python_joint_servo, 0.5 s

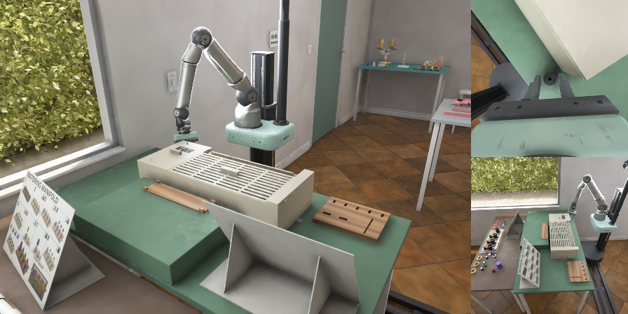R joints 28 33 -3 133 59 26 -145, 391 -125 18, 18 29 -94, 84 -54 -1, 35. Torso joints 498. Base. Camera 1563 928 688, -76 -51 -40, -54 84 -2
arm.servo_j([0.495, 0.576, -0.060, 2.317, 1.031, 0.452, -2.526])
arm.gripper.move(0.035)
torso.move(0.498)
base.move(0.000, 0.000, 0.000)

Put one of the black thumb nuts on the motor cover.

arm.servo_j([0.514, 0.599, -0.040, 2.314, 1.058, 0.431, -2.559])
